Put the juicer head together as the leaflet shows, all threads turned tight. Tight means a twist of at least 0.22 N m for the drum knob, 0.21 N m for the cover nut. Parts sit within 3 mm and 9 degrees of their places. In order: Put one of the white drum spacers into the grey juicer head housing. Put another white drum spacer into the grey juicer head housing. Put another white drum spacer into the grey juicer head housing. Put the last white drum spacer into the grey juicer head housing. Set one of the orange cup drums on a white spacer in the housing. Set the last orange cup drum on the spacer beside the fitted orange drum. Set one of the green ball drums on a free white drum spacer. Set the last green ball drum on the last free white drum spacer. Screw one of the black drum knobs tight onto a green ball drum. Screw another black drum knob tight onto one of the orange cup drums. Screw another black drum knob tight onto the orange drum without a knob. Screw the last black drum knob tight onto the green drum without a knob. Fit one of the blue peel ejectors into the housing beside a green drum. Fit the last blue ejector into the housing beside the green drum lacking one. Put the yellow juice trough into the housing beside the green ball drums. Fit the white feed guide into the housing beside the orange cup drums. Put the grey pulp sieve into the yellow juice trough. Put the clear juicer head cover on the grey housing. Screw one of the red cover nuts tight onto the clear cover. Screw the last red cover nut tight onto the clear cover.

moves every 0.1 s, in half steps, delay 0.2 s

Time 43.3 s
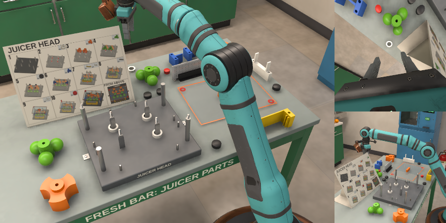C543 R461676554500600500482500402058

R499638504
R498622502
R498598502
R500568500
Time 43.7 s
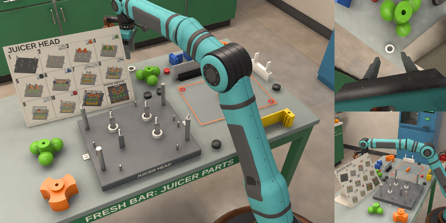C543 R460702556501600500483500402058

R500538500
R502516500500498502500
hold
hold
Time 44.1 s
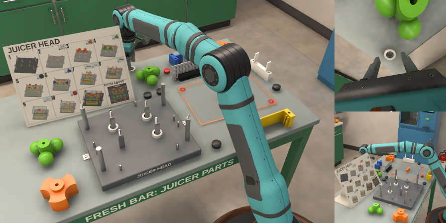C543 R459714556501600500483500402058

hold
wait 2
R502506500
R502516498
R502522498
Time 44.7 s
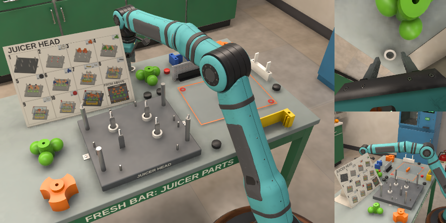C543 R459714556500600500484500401058

R502522500
R502516500
R502510500502500500462
hold
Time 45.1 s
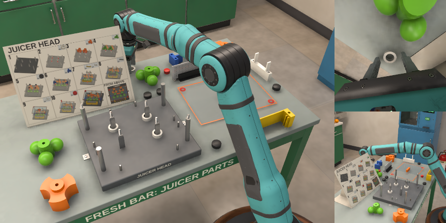C543 R459719556500600500484500401058

hold
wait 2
R502492500
R502484500
R502464498
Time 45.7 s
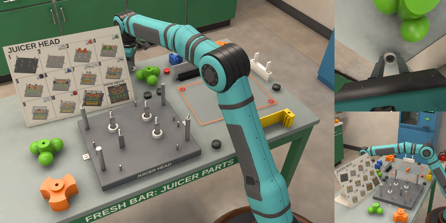C543 R459720556500600501484501401032

R504438497
R503406495
R504380497
R503362495
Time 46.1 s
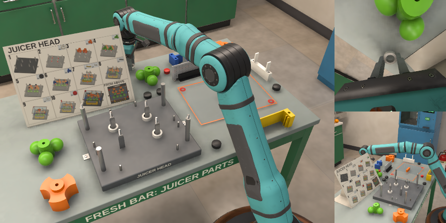C543 R459714556500600501484501401032

R503352495
R505350493
R507354491
R511362478
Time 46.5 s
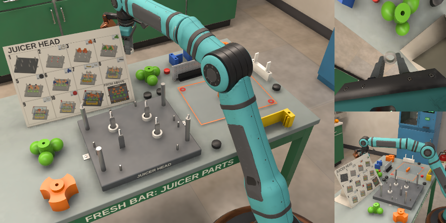C543 R459691556500600501484501401032

R518374461498500500500
R527392433
R535414409
R540442388
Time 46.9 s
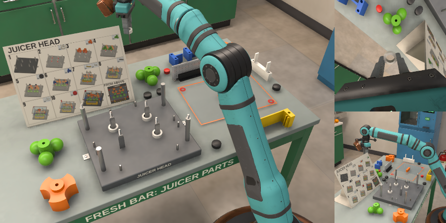C543 R461666552500600500484500401032

R540470378
R537500370
R533524367
R528540364
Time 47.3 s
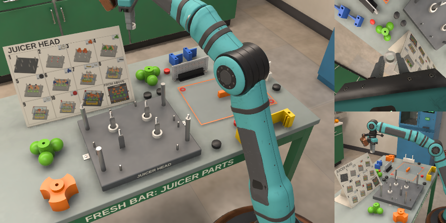C543 R467655534500600500484500401032

R522546363
R515548362
R511550362
R503550362
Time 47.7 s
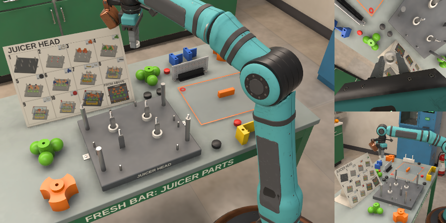C543 R472661509500600500484500401032

R499550362
R493548361
R489548362
R481548363
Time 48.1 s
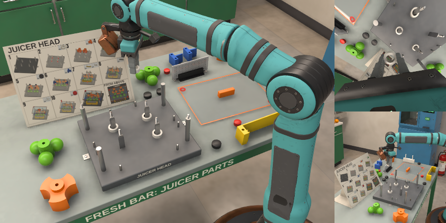C543 R472671484500600501484501401032

R478550366
R472548369
R469544377
R471538397
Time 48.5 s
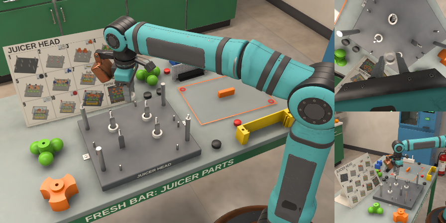C543 R469680459500600501484501401032

R477530421
R486516450
R491506473
R496500490
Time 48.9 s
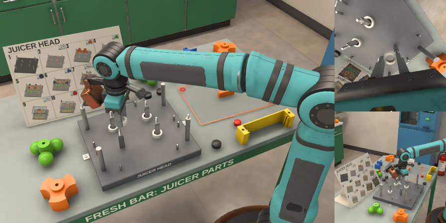C543 R464688440500600500484501401032

R499498496
hold
hold
hold
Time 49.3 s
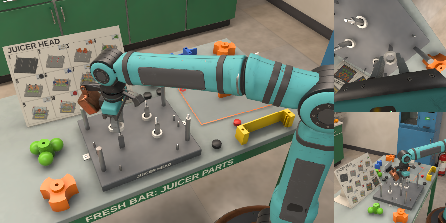C543 R463689436500600500484500401032

R504500501
R504502501
R504506501
R502510500
R502516500
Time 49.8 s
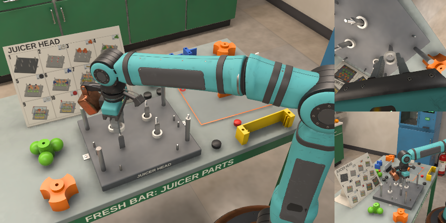C543 R463690436500600500484500401032

R502522500
R504534499
R502544500
R502552500
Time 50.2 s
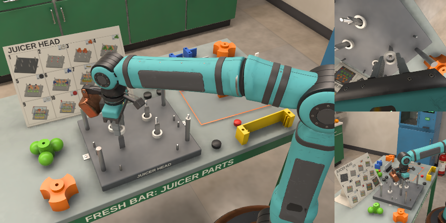C543 R463693436500600500484500401032

R502554500
R504556497
R504554497
R502544500
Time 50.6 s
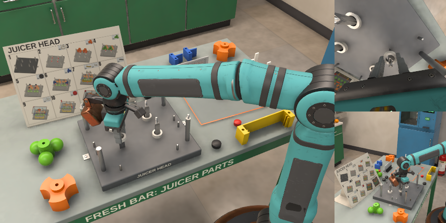C543 R463703437500600500484500401032

R502530500
R502516500
R502508500
hold
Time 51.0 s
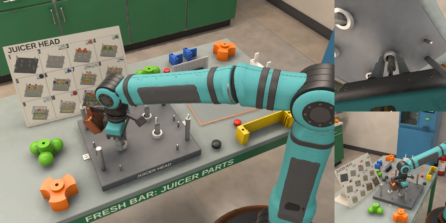C543 R463711436500600500484500401032

hold
hold
R504500499500500500516
hold
hold
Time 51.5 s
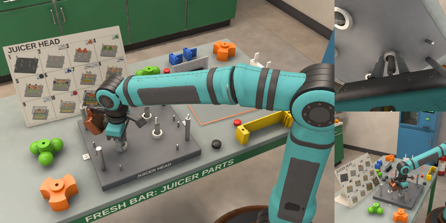C543 R463712436500600500484500401032

R502496498
hold
hold
R502496500
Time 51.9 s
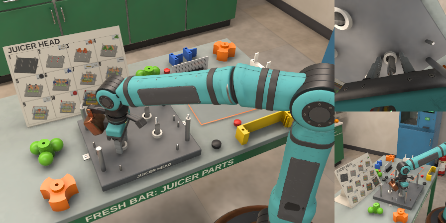C543 R463712436500600500484500401048

R502492500
R502478500
R502458498
R499430496
R497404494
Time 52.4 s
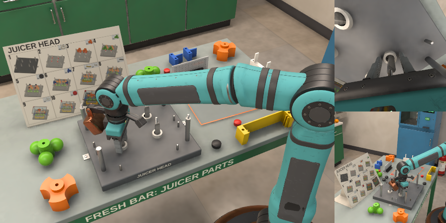C543 R463711436500600500484500401048

R492390487500500500514
R482390479
R468406465
R451428447
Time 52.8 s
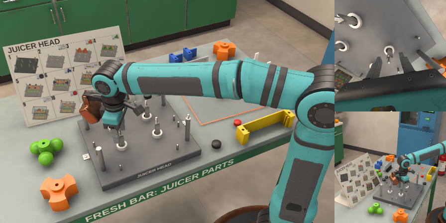C543 R462696435500600500484500401049

R435454430
R423478418
R418500412
R416520413
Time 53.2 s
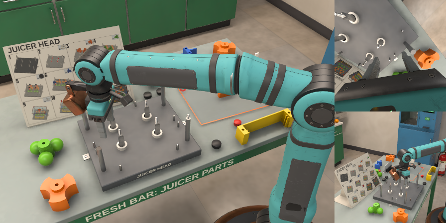C543 R454682427500600500484500401062

R421538416
R423554418
R428564421
R431568424
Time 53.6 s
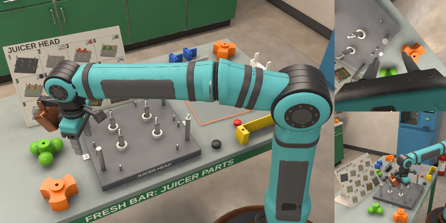C543 R438685411501600500484500401062

R438562433
R450550445
R465534461
R482518477
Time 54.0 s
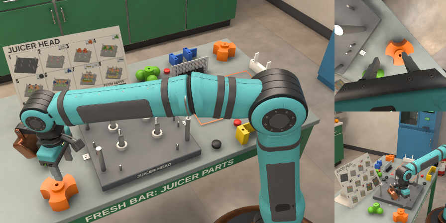C543 R425697397501600500484500401062

R492506489
hold
hold
hold
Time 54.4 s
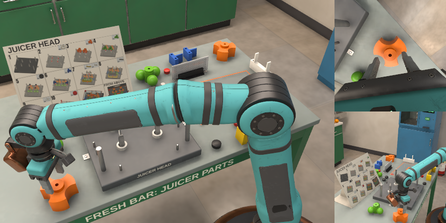C543 R420702392500600500484500401062

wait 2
R504508501
R506518501
R506526501500500502500
R504524499
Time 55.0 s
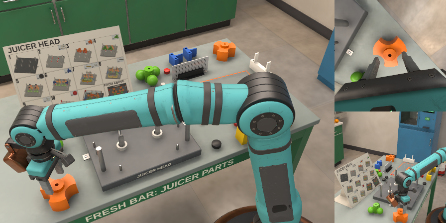C543 R420703392500600500484500401062

R502518500
R502510500500500500462
R502504500
hold
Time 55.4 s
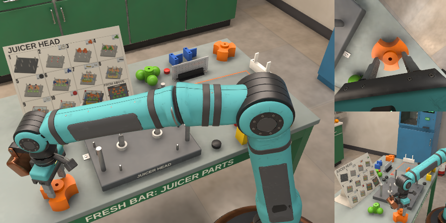C543 R420708392499600500484500401062

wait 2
R504494499
R505488503
R508468511500504500500
R512446520500508500500
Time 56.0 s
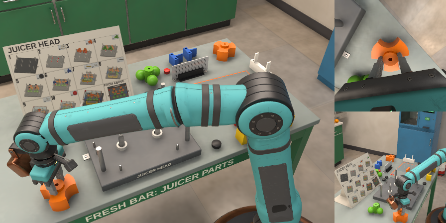C543 R420708392500600500484500401039

R518418531500512502500
R524396542500516500500
R529382549500518500500
R531378554500520500500
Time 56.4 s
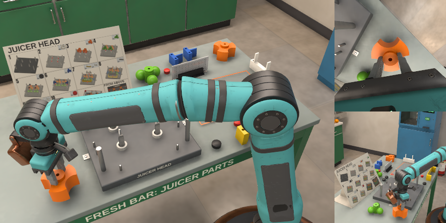C543 R422698397500600500478500402039

R532384558502522499500
R534394565502524499500
R539420576500528500500
R546448585500532500500
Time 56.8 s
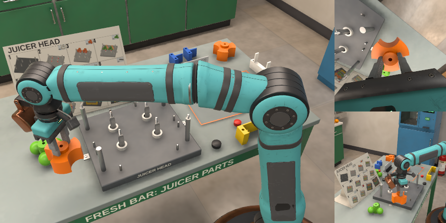C543 R428677407500600500466500406039

R552480597500536500500
R557504608502540499500
R560520615502542499500
R562524617502542499500
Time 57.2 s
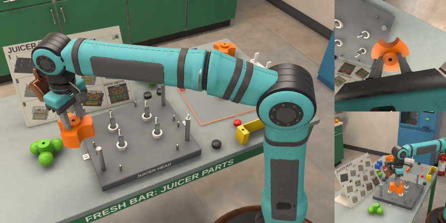C543 R435669423500600500447500415039

R561526614500542500500
R559524608501540501500
R549520593501534501500
R539514571503526500500
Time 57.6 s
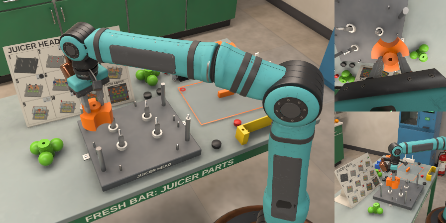C543 R446674444500600499426500432039

R524510544501516498500
R514504522501508498500
R506498509500504500500
R503496502
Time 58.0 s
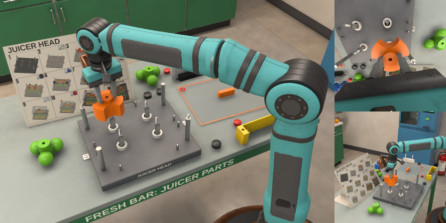C543 R452677457500600500417500444039

hold
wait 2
R503498499
R503502499502500501500
R503506499
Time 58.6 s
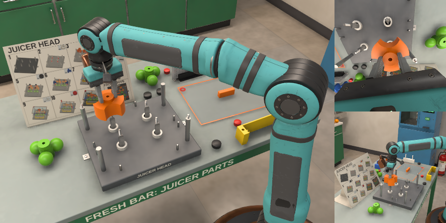C543 R453678457500600500416500445039

R504510498
R504516498
R503524499
R503536499
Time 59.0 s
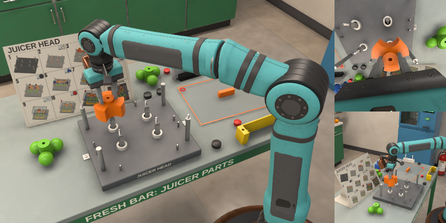C543 R453680457500600501416500446039

R503548499
R503558499
R503558499
R503548499
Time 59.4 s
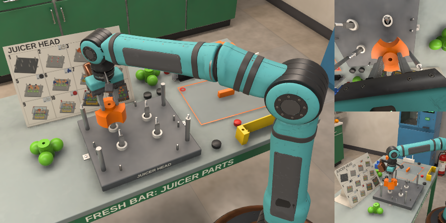C543 R453687457500600501416500445039

R503534499
R503518499
R503508499
hold
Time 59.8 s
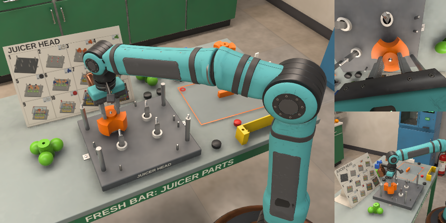C543 R453697457500600501416500445039

R503498499
hold
hold
R503500499500500500513
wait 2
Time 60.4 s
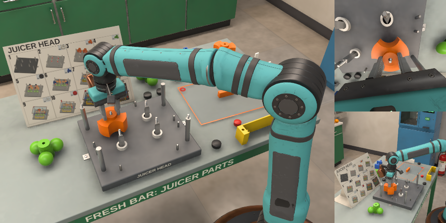C543 R453697457500600500416500445039

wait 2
R501496498
R501494498
R503490499
R506478502
R510460507
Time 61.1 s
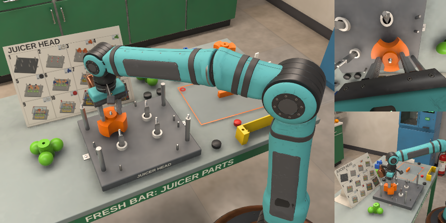C543 R453698457500600500416500445052

R520444518500500500510
R535434537
R556442560
R574456581
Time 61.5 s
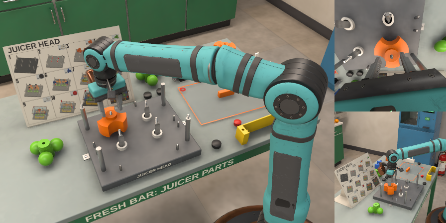C543 R454692459500600500416500445058

R587472594
R593482603
R598488606
R600492607
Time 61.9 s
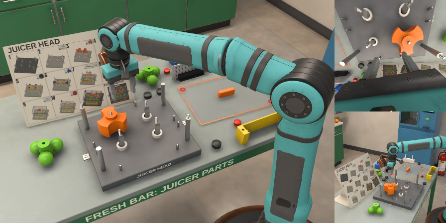C543 R465684472500600500416500446062

R600498607
R598502609
R598510609
R598514609
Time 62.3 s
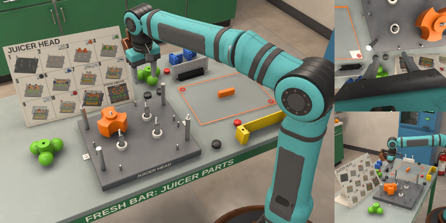C543 R483682492499600500416499445062

R598518606
R598520606
R597520608
R597520608
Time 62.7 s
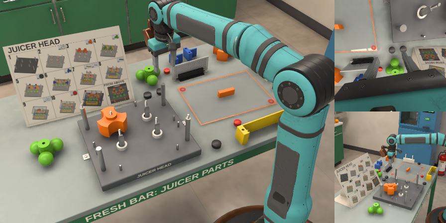C543 R500685511499600500416499446062

R597520608
R597522608
R597520608
R597520608
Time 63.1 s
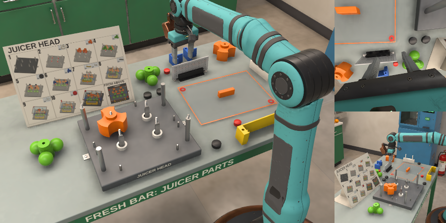C543 R518688531499600500416499446062

R597520608
R597522608
R595522607
R595524607
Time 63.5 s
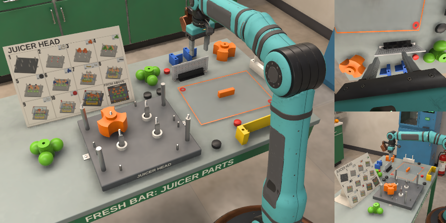C543 R535692551499600500416499445062

R592526605
R589526601
R579524587
R566518571
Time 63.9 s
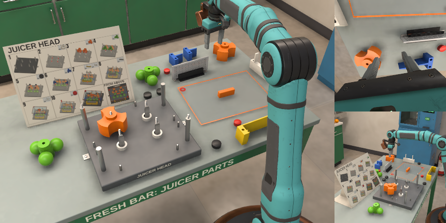C543 R553697571499600500416499445062

R547512549
R526506529
R511502512
hold
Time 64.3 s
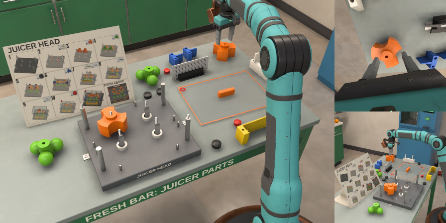C543 R565701585499600500416499446062

hold
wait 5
R497496498
R495496497
hold
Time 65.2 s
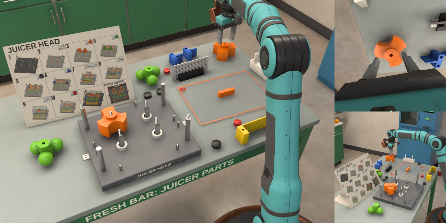C543 R567702587500600500416500445062

hold
hold
R499508497
R499518497498500499500
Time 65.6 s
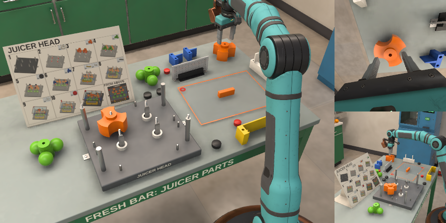C543 R566702587500600500416500445062

R499526497
R499526497
R499518497
R499510497502500501462
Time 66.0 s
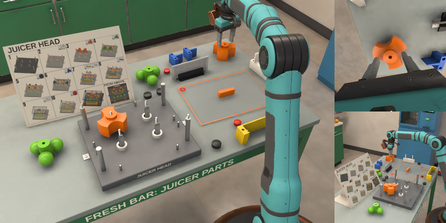C543 R566706587500600499416500445062

hold
hold
hold
hold
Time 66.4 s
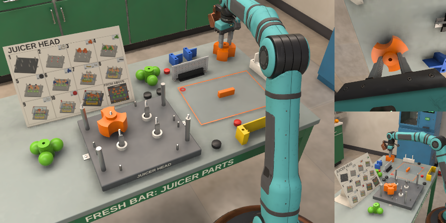C543 R566708587500600500416500445039

R498494496
R495486492
R489468483
R481448471500502500500
R467424455500504500500
R456408439500506500500
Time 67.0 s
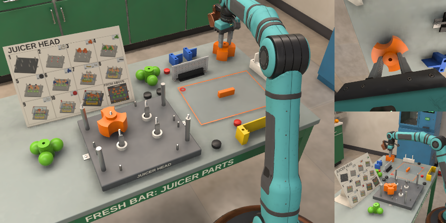C543 R566706586500600500416500446039

R446400425500506500500
R438406414500506500500
R431422405500506500500
R424438397500508500500
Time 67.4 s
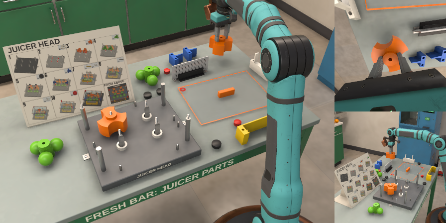C543 R558692576500600500415500448039

R421454389500508500500
R417464387500510500500
R416470383500510500500
R415472383500510500500
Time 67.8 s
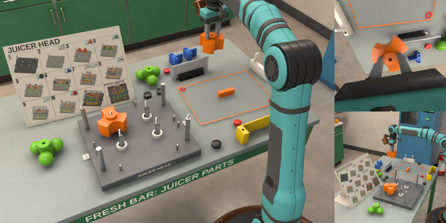C543 R545680558500600500412500452039

R416472382499508502500
R415472381499508502500
R417474381499508502500
R415474382500510500500
